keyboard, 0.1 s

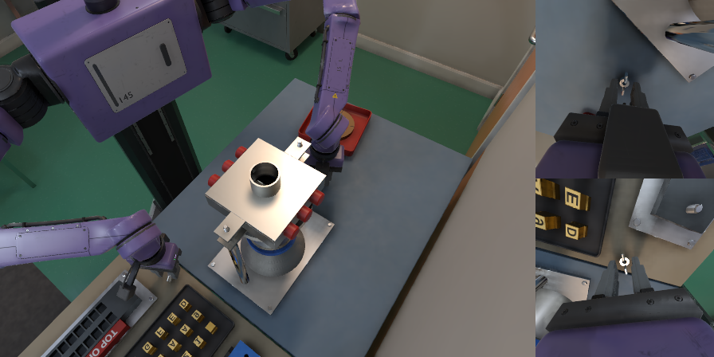R -276 788 265, 0 100 0, -99 0 14, 26. L 93 789 505, 0 100 0, -99 0 14, 26. Base. Camera 823, -5 84 54, 100 6 0

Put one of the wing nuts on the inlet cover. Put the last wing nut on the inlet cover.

R> f2 L> f1
